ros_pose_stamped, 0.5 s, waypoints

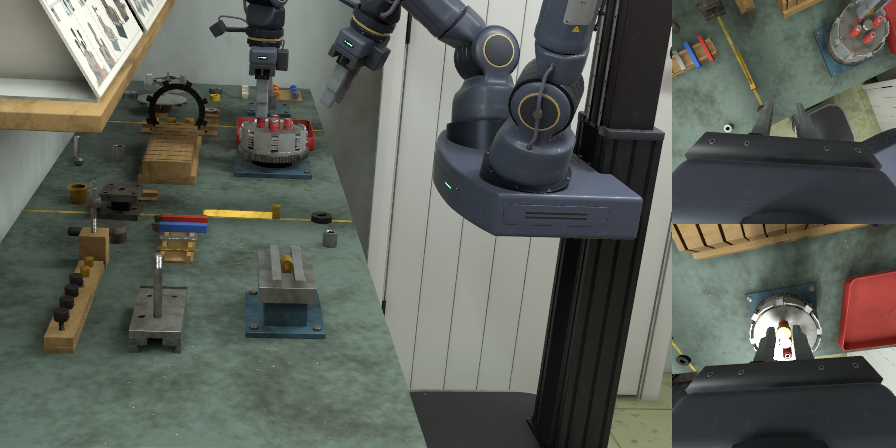R 532 -12 112, 0 0 -100, -9 -100 0, 24. L 428 238 194, 36 -22 -91, -51 -86 1, 30. Base. Camera 607 1759 507, -12 -94 -33, -99 11 7
right_pose: {position: {x: 0.5318, y: -0.0115, z: 0.1122}, orientation: {x: 0.999, y: -0.043, z: -0.002, w: 0.002}}
right_gripper: {position: 0.0243}
left_pose: {position: {x: 0.4281, y: 0.2378, z: 0.1942}, orientation: {x: 0.942, y: -0.258, z: 0.207, w: 0.060}}
left_gripper: {position: 0.0300}
base: {forward: 0.0000, left: 0.0000, turn_left: 0.000}

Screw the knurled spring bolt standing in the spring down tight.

right_pose: {position: {x: 0.5324, y: -0.0117, z: 0.1123}, orientation: {x: 0.857, y: 0.515, z: -0.001, w: -0.002}}
left_pose: {position: {x: 0.4283, y: 0.2376, z: 0.1943}, orientation: {x: 0.942, y: -0.258, z: 0.207, w: 0.060}}
base: {forward: 0.0000, left: 0.0002, turn_left: 0.000}
